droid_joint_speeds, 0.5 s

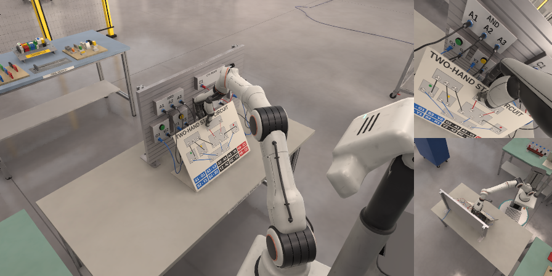R joints 47 39 64 7 61 -62, 627 -483 243, -8 3 -100, 98 -20 -9, 0, tips 21 54 176, 29 74 178, 5 74 177, -18 75 173, -39 83 155. Torso joints 531. Base. Camera 36 541 1093, 39 -68 -63, -87 -50 1

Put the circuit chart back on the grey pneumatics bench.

[0.00, 0.00, 0.00, -0.02, 0.00, 0.01, 0.85, -0.005, -0.074, 0.020, 0.004, 0.062, 0.011, -0.001, 0.036, 0.008, -0.003, 0.039, 0.004, 0.000, 0.020, 0.001, 0.000, 0.000, 0.000, 0.000]
